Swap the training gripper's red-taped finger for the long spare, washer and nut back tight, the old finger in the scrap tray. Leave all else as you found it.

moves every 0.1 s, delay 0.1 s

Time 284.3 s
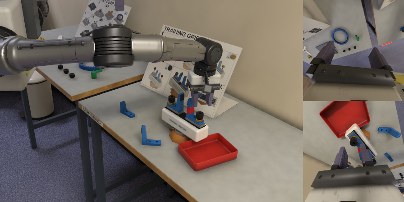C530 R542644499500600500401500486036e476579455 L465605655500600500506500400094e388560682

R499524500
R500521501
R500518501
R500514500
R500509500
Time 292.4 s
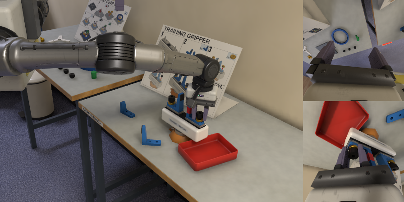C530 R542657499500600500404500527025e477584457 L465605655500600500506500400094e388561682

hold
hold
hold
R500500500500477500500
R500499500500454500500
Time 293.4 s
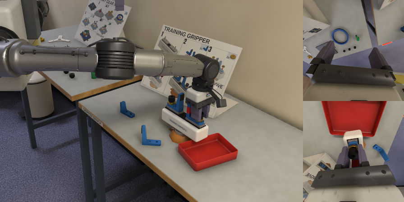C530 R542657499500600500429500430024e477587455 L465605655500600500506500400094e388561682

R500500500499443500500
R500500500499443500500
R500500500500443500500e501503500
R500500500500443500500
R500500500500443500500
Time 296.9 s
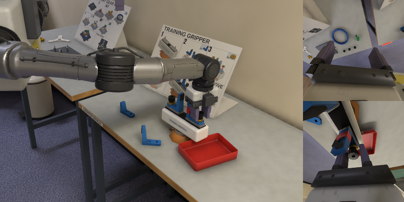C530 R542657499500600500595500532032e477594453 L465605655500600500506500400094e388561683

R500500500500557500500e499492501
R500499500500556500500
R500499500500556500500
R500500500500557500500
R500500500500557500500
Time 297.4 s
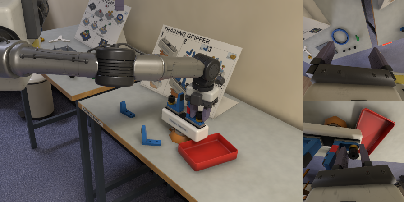C530 R542656499500600500576500435032e477591454 L465605655500600500506500400094e388561683

R500500500500557500500
R500500500500557500500
R500500500500557500500
R500500500500557500500
R500500500500557500500e500492503
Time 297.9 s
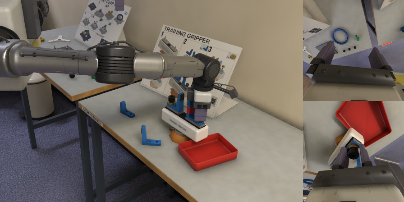C530 R542656499500600500482500402032e477590454 L465605655500600500506500400094e388561683

R500500500500557500500
R500500500500557500500
R499500500500557500500
R500500500500557500500
R500500500500557500500
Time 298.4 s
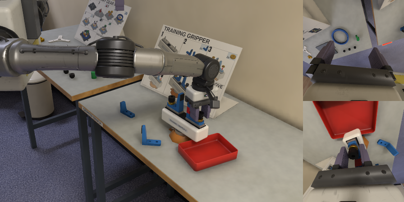C530 R542656499500600500406500467032e477586455 L465605655500600500506500400094e388561683

R500500500500553500500
R500499500500533500500
R500500500500513500500
hold
R500500501500500500487
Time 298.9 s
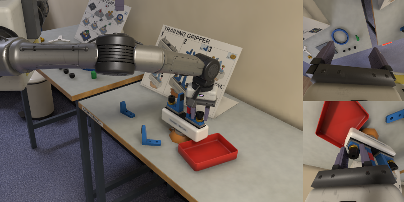C530 R542657499500600500404500528032e477585456 L465605655500600500506500400094e388561683

hold
R500500500
hold
hold
hold
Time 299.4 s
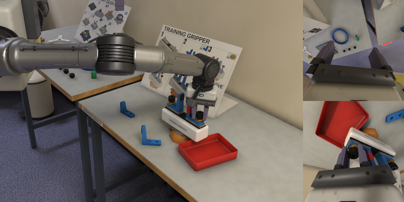C530 R542656499500600500404500527025e477585456 L465605655500600500506500400094e388561683

hold
R500500500500500500492
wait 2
R500500500500477500500
R500500500500453500500
R500500500500443500500
R500500500500443500500
R500500500499444500500e500502500
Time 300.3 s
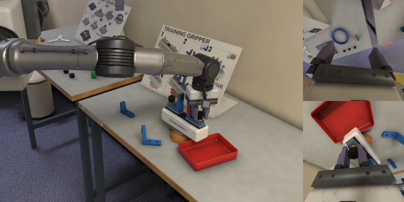C530 R542656499500600500403500474024e477587455 L465605655500600500506500400094e388561683

R500500500499443500500
R500500500500443500500
R500500500500443500500
R500500500500443500500
R500500500500443500500
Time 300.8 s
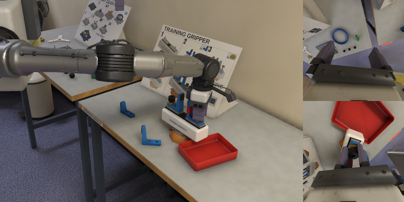C530 R542656499500600500473500404024e477589454 L465605655500600500506500400094e388561683

R500500500499443500500
R500500500499443500500
R500500500500443500500e501500501
R500500501500443500500
R500500501500443500500
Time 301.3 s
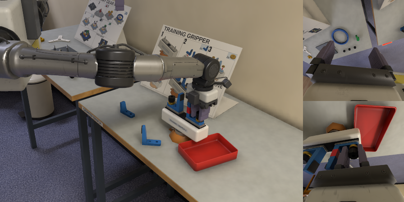C530 R542656499500600500570500428024e477591453 L465605655500600500506500400094e388561683

R500500501500443500500
R500500501500443500500
R500500501500443500500
R500500501500443500500
R500500501500443500500
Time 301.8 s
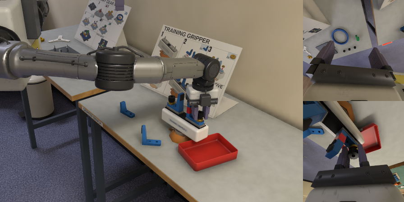C530 R542656499500600500597500524024e477593453 L465605655500600500506500400094e388561683

R500500501500443500500
R500500501500443500500
R500500501500443500500
R500500501500443500500e499499500
R500500501500443500500
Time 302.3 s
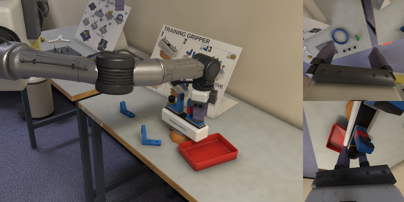C530 R542656499500600500528500596024e476595452 L465605655500600500506500400094e388561683

R499500500500447500510
R499500500500466500508
R499500500500487500500
hold
R500500500500504500500
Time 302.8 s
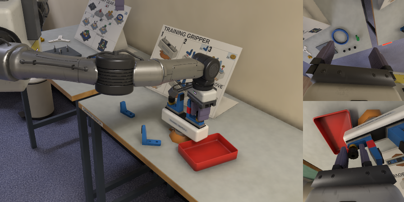C530 R542656499500600500457500591034e476595452 L465605655500600500506500400094e388561682

R501500500500523500500
R501500500500544500500
R500500500500555500500
R500500500500557500500
R500500500500557500500e499495500
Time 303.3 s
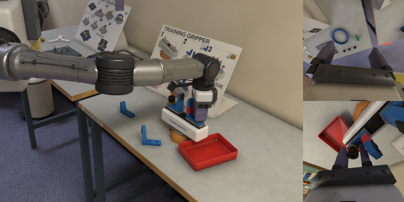C530 R542656499500600500509500600032e476595452 L465605655500600500506500400094e388561682

R500500500500557500500
R500500500500557500500
R500501500500557500500
R500500500500557499500
R500499500500557499500e501495501
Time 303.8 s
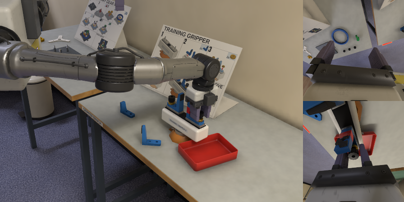C530 R542656499499600500591501542032e477594453 L465605655500600500506500400094e388561683

R500499500500557500500
R500500500500557500500
R500501500500557500500
R500500500500557500500e500494502
R500499500500557500500
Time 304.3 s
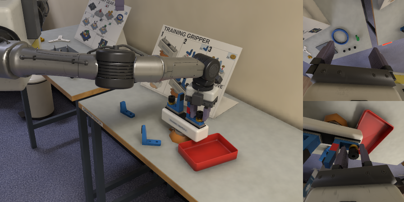C530 R542656499500600500582500443032e477592453 L465605655500600500506500400094e388561683

R500499500500557500500
R500500500500557500500
R500501500500557500500
R500500500500557499500
R500500500500556499500
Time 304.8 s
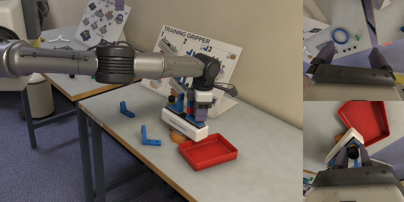C530 R542656499500600500491500400032e477590454 L465605655500600500506500400094e388561683

R500499500500557500500e500492503
R500500500500557501500
R500500500500557500500
R500501500500557500500
R500499500500557500500
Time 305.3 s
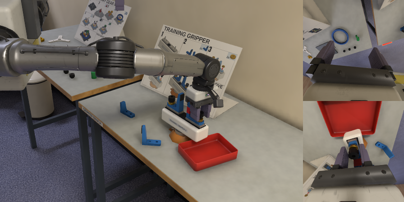C530 R542656499500600500410500457032e477587455 L465605655500600500506500400094e388560683

R500499500500553500500
R500500500500533500500
R500501500500513500500
hold
R500500500500500500487
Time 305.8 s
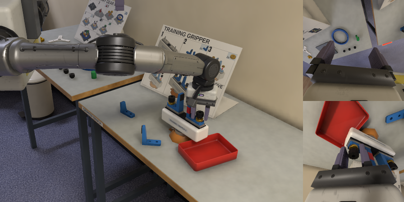C530 R542656499500600500404500527032e477585456 L465605655500600500506500400094e388560683

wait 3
R500500500
hold
R500500500500500500492
hold
hold
R500500500500476500500
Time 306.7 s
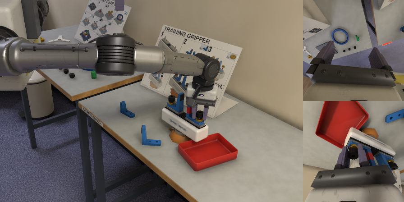C530 R542656499500600500404500527024e477585456 L465605655500600500506500400094e388560683

R500500500500453500500
R500500500500444500500
R500500500500444500500e499502498
R500500500500443500500
R500500500500443500500
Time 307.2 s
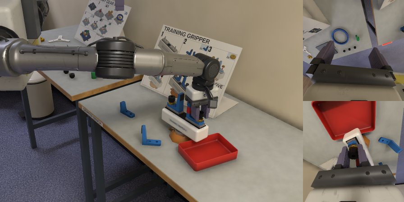C530 R542656499500600500411500455024e477587455 L465605655500600500506500400094e388561683

R500500500500443500500
R500500500500443500500
R500500500500443500500
R500500500500443500500
R500500500500443500500
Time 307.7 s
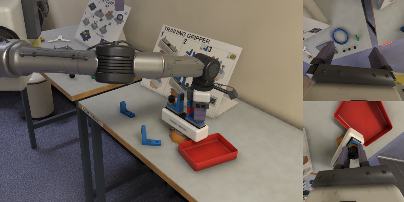C530 R542656499500600500494500400024e477590454 L465605655500600500506500400094e388561683

R500500500500443500500
R500500500500443500500e500501500
R500500500500443500500
R500500501500443500500
R500500501500443500500
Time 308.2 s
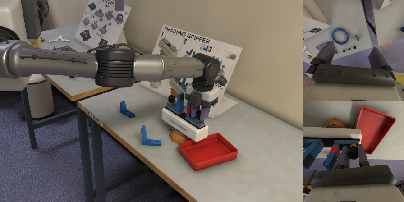C530 R542656499500600500583500444024e477591453 L465605655500600500506500400094e388561683

R500500501500443500500
R500500501500443500500
R500500501500443500500
R500500501500443500500
R500500501500443500500
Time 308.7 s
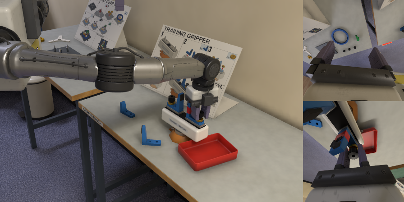C530 R542656499500600500590500544024e477594453 L465605655500600500506500400094e388561683

R500500501500443500500e500499499 Le499500500
R500500501500443500500
R500500501500443500500
R500500501501443500500
R500500500501447500510
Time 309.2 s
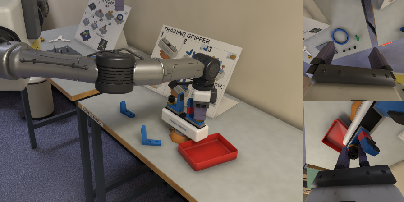C530 R542656499500600500508500600024e476595452 L465605655500600500506500400094e388560683

R500500500500466500508
R500500500500487500500
hold
R500500500501504500500
R500500500500523500500
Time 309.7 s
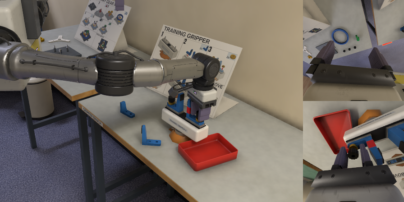C530 R542656499500600500457500590033e476596452 L465605655500600500506500400094e388560682

R500500500500544500500
R500500500500555500500e500495501 Le500500500
R500500500500557500500
R500499500500557500500
R500500500500557500500
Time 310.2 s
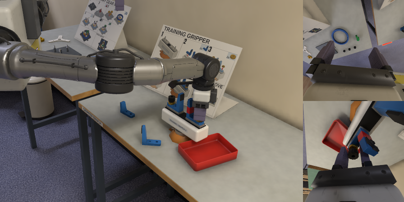C530 R542656499500600500530500595032e476594452 L465605655500600500506500400094e388560683

R500500500500557500500
R500500500500557500500
R500500500500557499500e500493501
R500500500500557499500
R500499500500557500500
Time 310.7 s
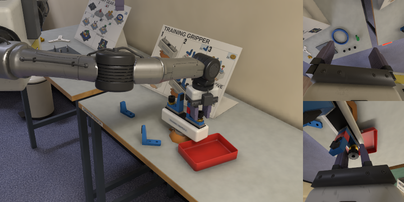C530 R542656499500600500597500522032e477593453 L465605655500600500506500400094e388561682

R500499500500557500500
R500500500500557500500
R500500500500557500500
R500500500500557500500
R500500501500557500500
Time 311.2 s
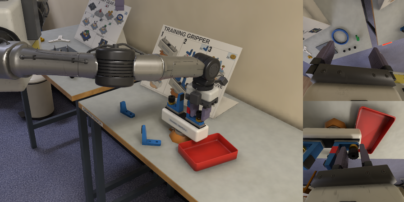C530 R542656499500600500568500427032e477591453 L465605655500600500506500400094e388561682

R500500500500557500500
R500500500500557500500
R500500500500557500500e500491503
R500500500500556499500
R500499500500556499500
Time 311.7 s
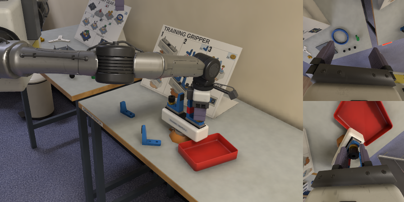C530 R542656499499600500471500404032e477589454 L465605655500600500506500400094e388561682

R499501500500557500500
R500500500500557500500
R500500500500553500500
R500499500500534500500
hold
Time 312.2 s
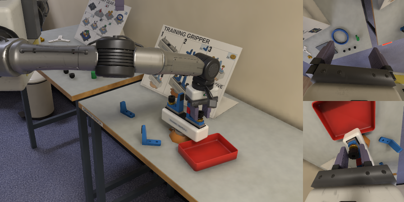C530 R542656499500600500403500475032e477586455 L465605655500600500506500400094e388560683

R500500500500502500500
R500500500500500500487
hold
hold
hold
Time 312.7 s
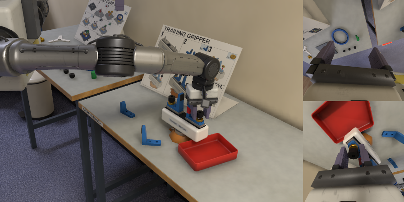C530 R542656499500600500401500486028e477586455 L465605655500600500506500400094e388560683

hold
hold
R500501500500500500492
hold
R500501500500500500504
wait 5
R500501500500477500500
R500501500500454500500
R500500500500443500500
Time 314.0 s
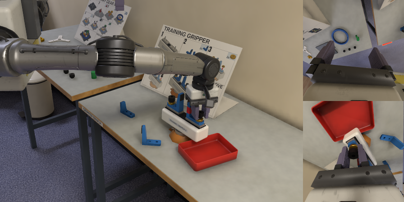C530 R542656499500600500407500465024e477586455 L465605655500600500506500400094e388560682

R500500500500443500500
R500501500500443500500
R500501500500443500500
R500501500500443500500
R500501500500443500500e500501500
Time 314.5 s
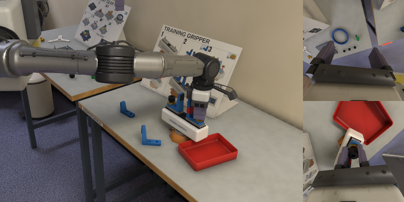C530 R542656499500600500483500401024e477589454 L465605655500600500506500400094e388560683

R500501500500443500500
R500501500500443500500
R500501500500443500500
R500501500500443500500
R500501500500443500500
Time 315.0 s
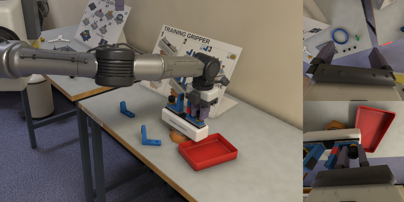C530 R542656499500600500577500436024e477591453 L465605655500600500506500400094e388561682

R500501500500443500500
R500501500500443500500
R500501500500443500500
R500501500500443500500
R500501500500443500500e500501500
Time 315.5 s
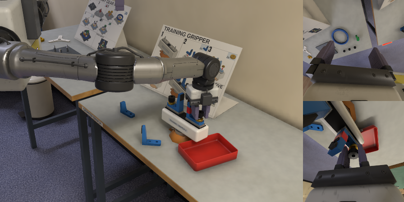C530 R542656499500600500594500534024e476593452 L465605655500600500506500400094e388561682

R500501500500443500500
R500501500500443500500
R500500500500442500500
R500499500500443500500
R500499500500443500500
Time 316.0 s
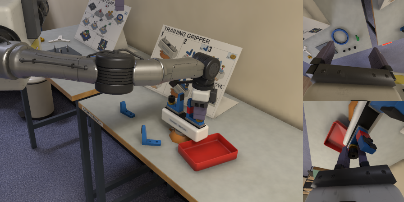C530 R542656499500600500517500598024e476594452 L465605655500600500506500400094e388560683

R500498500500447500500
R500498500500466500500
hold
hold
hold
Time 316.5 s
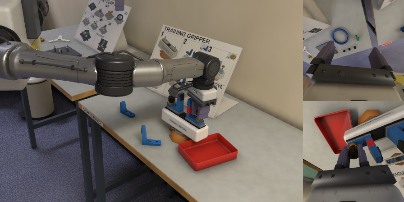C530 R542655499500600500458500591024e476595452 L465605655500600500506500400094e388560683

R498495499
R494490496
R486489490e493487481
R477494485e489488472
R467505479e485497463
R462516475e481502459
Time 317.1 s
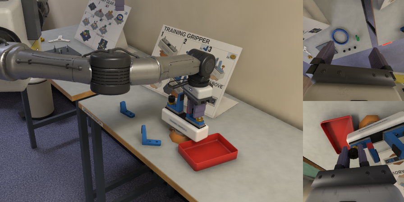C530 R536652495500600500458500591024e473591444 L465605655500600500506500400094e387561682

R462530476e481511462
R467538479e484517470
R476542485e488517481
R484544490
R492539495
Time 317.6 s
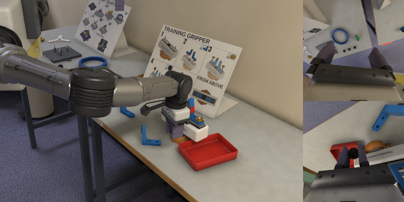C530 R519667484500600500458500591024e465597427 L465605655500600500506500400094e388561683

R497536498
R500529500
R500522500
R500514500
R500509500
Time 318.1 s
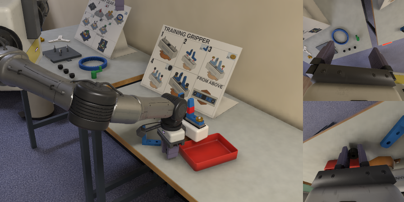C530 R517684483500600500458500591024e465606428 L465605655500600500506500400094e388560683

hold
R500501500500500500516
hold
hold
hold
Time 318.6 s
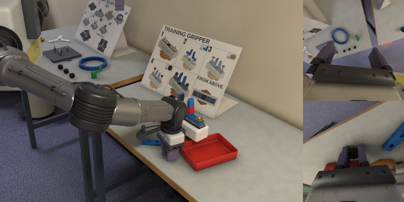C530 R517686483500600500458500591026e465607429 L465605655500600500506500400094e388560683

R500501500
hold
hold
hold
R500494500
R500486500
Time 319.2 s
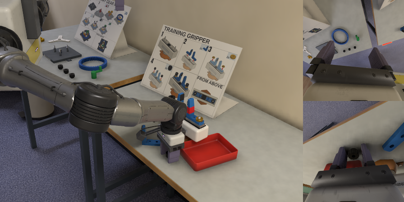C530 R517686483500600500458500591040e465607429 L465605655500600500506500400094e388560683

R500473500
R500462500
R500456500e497476493
R501454500e498475495
R505454503500504500500e500476500
